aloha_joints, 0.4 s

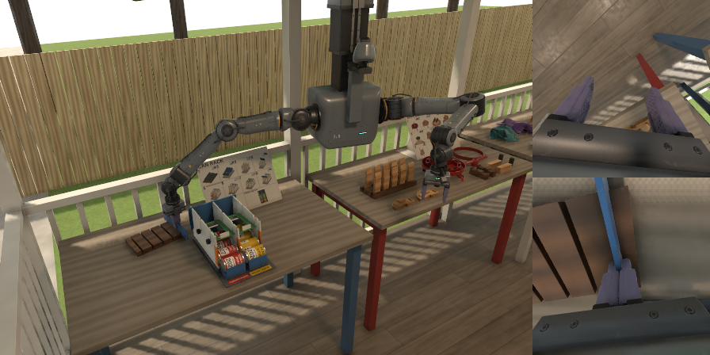R joints 17 93 -92 47 -21 44 49, 73 -863 849, 0 0 -100, -43 90 0, 5. L joints 106 50 -113 117 -76 5 -56, 425 250 997, 0 -1 -100, -54 -84 0, 74. Torso joints 450. Base. Camera 1724 -785 1872, -87 19 -44, 24 97 -4
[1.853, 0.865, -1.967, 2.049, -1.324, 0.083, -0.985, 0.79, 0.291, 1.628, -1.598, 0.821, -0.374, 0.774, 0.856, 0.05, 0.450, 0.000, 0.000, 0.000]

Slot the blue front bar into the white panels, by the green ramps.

[1.853, 0.865, -1.967, 2.049, -1.324, 0.083, -0.985, 0.79, 0.267, 1.822, -1.475, 0.981, -0.522, 0.782, 0.767, 0.00, 0.450, 0.000, 0.000, 0.000]
